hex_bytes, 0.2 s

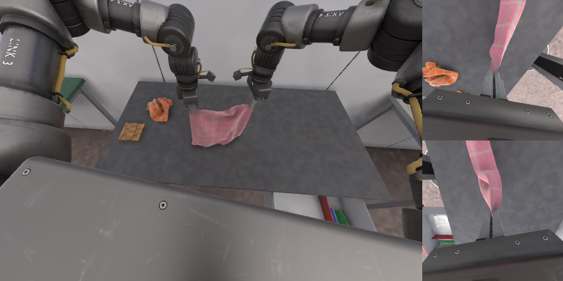R 174 446 439, -1 100 -1, -17 1 99, 2. L -77 446 405, 1 100 0, 17 0 -98, 2. Base. Head 12 60. Camera 1522, 0 87 50, 100 0 0

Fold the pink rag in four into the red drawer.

8419A978680B80665DFFB7B883A7837FB7F265AFFF800800800800800
